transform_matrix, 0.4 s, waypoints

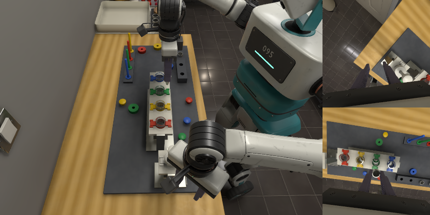R 451 -128 229, -1 0 -100, -34 -94 1, 29. L 548 268 195, 0 0 -100, 47 -88 0, 50. Base. Camera 691 401 777, -23 -57 -79, -93 36 2
right matrix: 0.939 -0.344 -0.013 0.451 -0.344 -0.939 -0.003 -0.128 -0.011 0.007 -1.000 0.229; gripper: 0.029
left matrix: 0.883 0.470 -0.003 0.548 0.470 -0.883 0.000 0.268 -0.002 -0.001 -1.000 0.195; gripper: 0.050
base: 0.000 0.000 0.000

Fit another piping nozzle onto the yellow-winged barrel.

right matrix: 0.939 -0.344 -0.001 0.501 -0.343 -0.939 0.003 -0.065 -0.002 -0.002 -1.000 0.224; gripper: 0.024
left matrix: 0.883 0.470 -0.003 0.548 0.470 -0.883 -0.001 0.268 -0.003 -0.001 -1.000 0.195
